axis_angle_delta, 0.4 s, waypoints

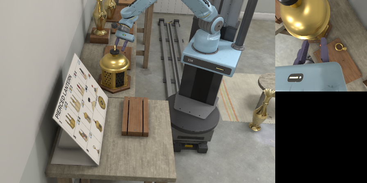R 468 -406 163, 72 -2 -69, 3 -100 5, 35. Base. Camera 1686 245 986, -71 -30 -63, -43 90 6

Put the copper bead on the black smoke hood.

position: -1.9 -0.5 -11.6; rotation: -0.10 -0.18 0.98 16.6
base: 0.0 0.0 0.0
